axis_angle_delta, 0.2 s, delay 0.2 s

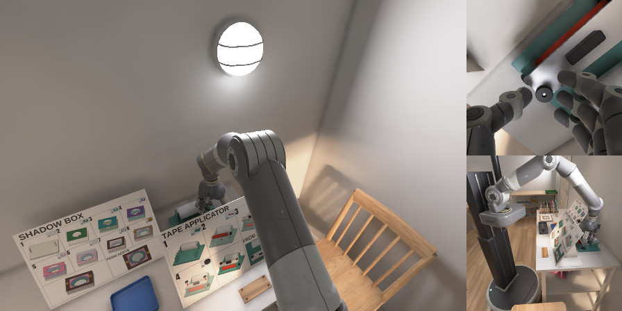R 658 234 101, 0 1 -100, 29 96 1, 32, tips 0 -29 176, 30 26 178, 0 27 178, -30 26 178. Base. Camera 25 156 937, 77 -1 -64, -1 -100 0

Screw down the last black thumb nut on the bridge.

position: 0.1 0.0 -0.5; rotation: 0.00 0.00 1.00 52.0; gripper: 3.3; thumb: 0.0 0.0 0.0; index: 0.0 0.0 0.0; middle: 0.0 0.0 0.0; ring: 0.0 0.0 0.0
base: 0.0 0.0 0.0
